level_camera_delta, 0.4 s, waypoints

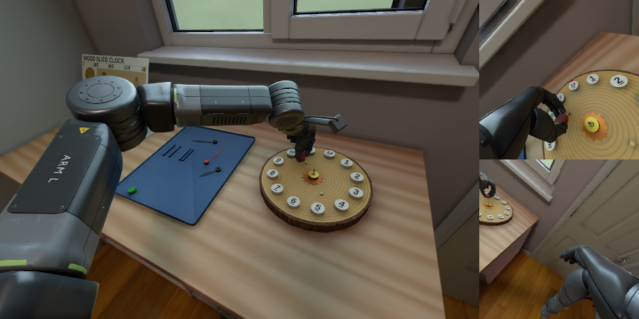R 431 106 -88, 0 100 1, 47 0 88, 96, tips 15 -12 123, 21 106 124, 4 106 125, -13 107 122, -28 104 102. L 135 396 468, 0 100 0, -55 0 -84, 15, tips 15 -31 124, 24 -60 125, 6 -61 125, -10 -43 56, -22 -42 51. Base. Head 29 30. Camera 467, -6 65 76, 100 10 0

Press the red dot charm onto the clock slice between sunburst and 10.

R499500500500500500500 L475516492500500500486t501482494i498508497m500510495r500500500l501500500 B500500500 E499500
